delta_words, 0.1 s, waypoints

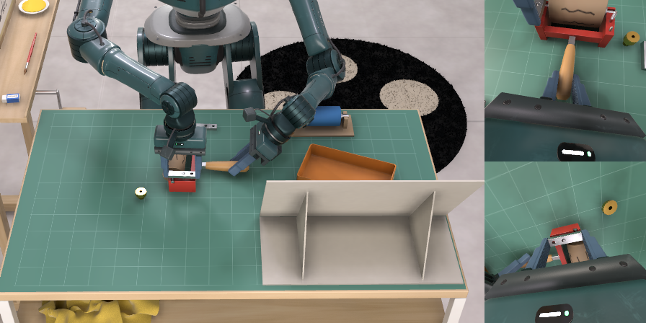R -117 1285 1312, 0 100 0, -100 0 3, 61. L 3 1325 1374, -69 72 -12, 2 18 98, 25. Base. Camera 1344, 1 69 72, 100 -2 0

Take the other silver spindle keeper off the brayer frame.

R left 1 up 11 away 1 tipaway 0 close 9 L left 1 tipaway 0 close 25 B500500500
